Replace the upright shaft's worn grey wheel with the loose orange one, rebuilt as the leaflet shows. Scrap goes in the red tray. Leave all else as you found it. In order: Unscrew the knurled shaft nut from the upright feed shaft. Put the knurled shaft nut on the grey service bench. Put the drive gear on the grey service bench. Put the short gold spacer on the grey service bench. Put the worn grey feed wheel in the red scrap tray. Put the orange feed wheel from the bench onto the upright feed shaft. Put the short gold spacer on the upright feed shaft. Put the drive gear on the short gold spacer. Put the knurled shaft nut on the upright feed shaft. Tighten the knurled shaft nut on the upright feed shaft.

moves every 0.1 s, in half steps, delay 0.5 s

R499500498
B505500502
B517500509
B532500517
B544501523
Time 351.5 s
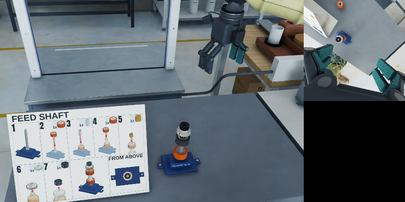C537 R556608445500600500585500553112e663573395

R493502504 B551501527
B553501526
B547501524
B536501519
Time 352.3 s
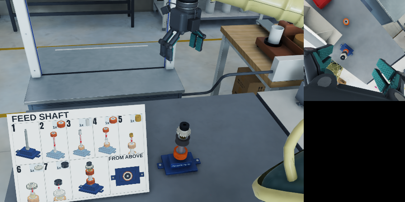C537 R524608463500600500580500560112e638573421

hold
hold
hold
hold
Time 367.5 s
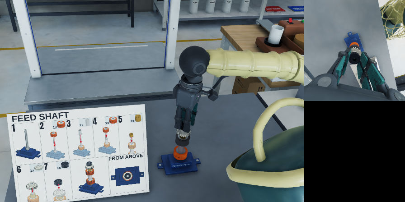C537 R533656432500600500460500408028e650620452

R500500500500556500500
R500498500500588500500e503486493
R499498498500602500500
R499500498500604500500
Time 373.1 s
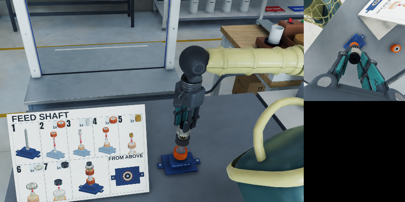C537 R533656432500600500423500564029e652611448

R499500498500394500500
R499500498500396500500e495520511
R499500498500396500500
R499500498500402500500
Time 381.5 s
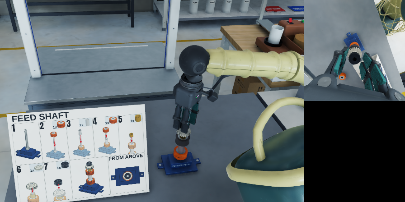C537 R533655432500600500428500430043e650617451

R499500498500604500500e505482489
R500498500500604500500
R500498500500604500500e503484491
R499498498500604500500
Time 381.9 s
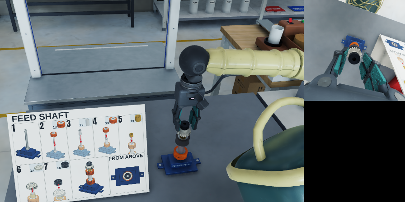C537 R533655432500600500400500491043e651615450

R499500498500604500500
R499500498500604500500e504478488
R499498498500604500500
R500500500500604500500e503478486
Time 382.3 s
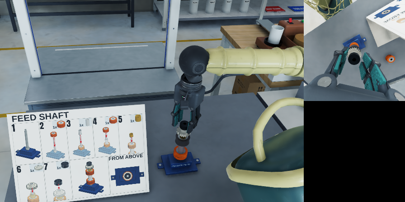C537 R533655432500600500424500565043e652610447

R500500500500604500500
R499498498500604500500e502476484
R499498498500604500500
R499500498500604500500e501474483
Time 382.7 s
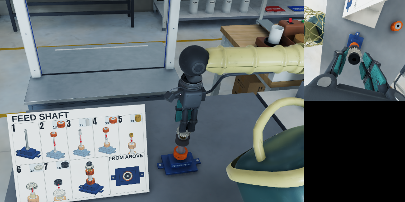C537 R533655432500600500492500600043e652606445

R499498498500606500500
R500498500500608500500e501468480
R500498500500608500500
R499500498500608500500e499466477
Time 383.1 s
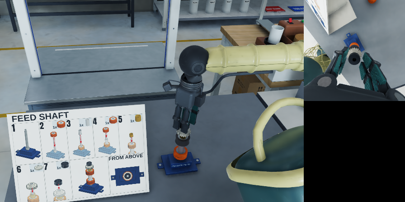C537 R533655432500600500572500569043e653599440

R499500498500610500500
R499500498500610500500e500462471
R499498498501602502500
R500498500500564500500
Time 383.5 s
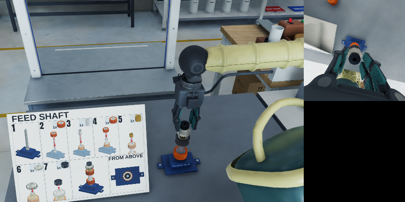C537 R533655432500600500600500507043e653594437

hold
hold
hold
R499500498500492500477e502508506
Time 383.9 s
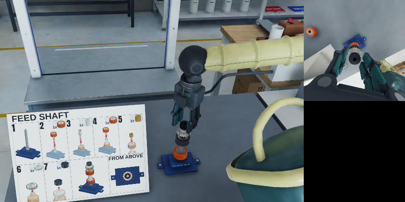C537 R533655432500600500572499431043e653586431

R499498498500478500500e502514511
R500500500502444499500
R500498500503408501500e504536528
R497498499501392502500
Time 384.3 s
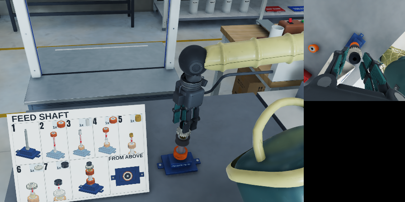C537 R533655432500600499550499413043e652582428

R498498501500390500500e503542529
R497498499500390500500
R497498499500390500500e502538525
R497496499500392500500
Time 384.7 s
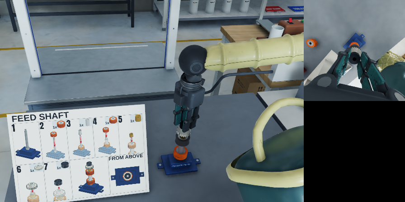C537 R533655432500600500567499426029e652584430

R497496499500394500500e500532522
R497496499500396500500
R497496499500396500500e498528518
R497496499501394502500
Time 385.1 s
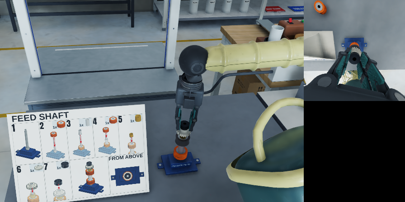C537 R533655432500600500600500498028e653593437

R497494499501394502500
R497494499501396502500e496524515
R497494499500396500500
R497494499500396500500e496524515
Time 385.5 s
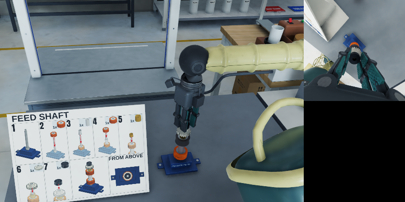C537 R533655432501600500571500570028e653600441

R497494499501394502500
R497494499501394502500
R497492499500396500500e496520512
R497492499500396500500e494522513
